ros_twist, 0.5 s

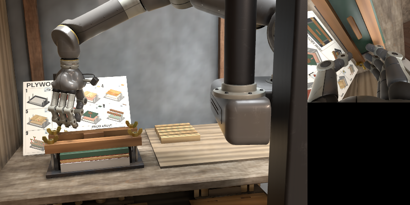R 427 620 986, 4 6 -100, -95 31 -2, 36, tips 0 -31 176, 30 28 178, 0 29 178, -30 29 178. Base. Camera -628 272 1265, 98 6 -21, 5 -100 -3

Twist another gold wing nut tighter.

twist: {linear: {x: 0.014, y: 0.134, z: -0.006}, angular: {x: 0.02, y: -0.04, z: 0.46}}
gripper: {position: 0.036}
thumb: {thumb_x: 0.000, thumb_y: 0.000, thumb_z: 0.000}
index: {index_x: 0.000, index_y: 0.000, index_z: 0.000}
middle: {middle_x: 0.000, middle_y: 0.000, middle_z: 0.000}
ring: {ring_x: 0.000, ring_y: 0.000, ring_z: 0.000}
cmd_vel: {linear: {x: 0.000, y: 0.000}, angular: {z: 0.000}}
